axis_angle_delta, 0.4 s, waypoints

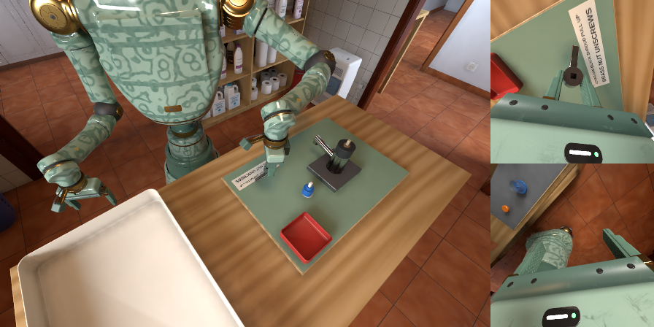R 362 -306 787, 0 0 -100, 0 -100 0, 110. L 408 298 938, 0 2 -100, -99 13 0, 33. Base. Camera 828 131 1505, -62 12 -78, 17 99 3

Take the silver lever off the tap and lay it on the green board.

left position: 1.5 1.2 2.5; rotation: 0.86 -0.21 -0.47 28.4; gripper: 2.3
base: 0.0 0.0 0.0
